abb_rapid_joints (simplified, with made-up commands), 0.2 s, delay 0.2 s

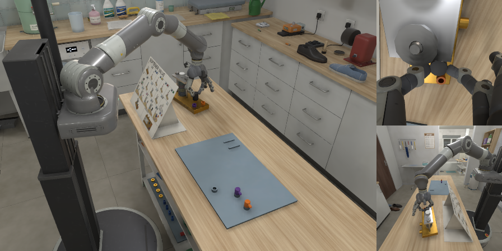R joints -42 66 3 60 -20 63 -1, 577 487 90, 0 0 -100, 88 48 0, 26, tips 0 -27 175, 30 97 176, 0 22 177, -30 97 176. Torso joints 881. Base. Camera 269 -1061 936, 14 81 -57, 99 -17 0
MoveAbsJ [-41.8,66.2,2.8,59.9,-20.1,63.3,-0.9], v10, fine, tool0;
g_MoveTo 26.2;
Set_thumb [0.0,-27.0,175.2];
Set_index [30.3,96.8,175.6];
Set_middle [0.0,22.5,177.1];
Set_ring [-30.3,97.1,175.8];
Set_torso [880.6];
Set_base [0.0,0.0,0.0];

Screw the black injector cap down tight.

MoveAbsJ [-43.8,66.8,-0.5,59.0,-16.7,63.8,20.3], v80, fine, tool0;
g_MoveTo 8.3;
Set_thumb [0.0,-4.2,166.9];
Set_index [30.3,95.5,176.2];
Set_middle [0.0,-10.0,162.2];
Set_ring [-30.3,96.6,176.0];
